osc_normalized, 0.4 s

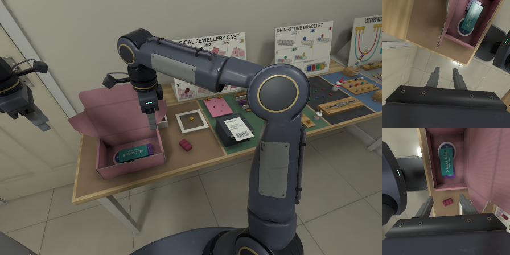R 471 -2 1026, 1 3 -100, 100 4 1, 66. L 508 307 1052, 1 -6 -100, -94 -35 1, 32. Base. Camera 49 -21 1418, 65 -18 -74, -27 -96 0

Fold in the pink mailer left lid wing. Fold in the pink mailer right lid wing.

[0.462, -0.285, 0.185, 0.062, 0.008, 0.001, -0.20, 0.256, -0.245, 0.038, -0.029, -0.009, -0.434, 0.41, 0.000, 0.000, 0.000]
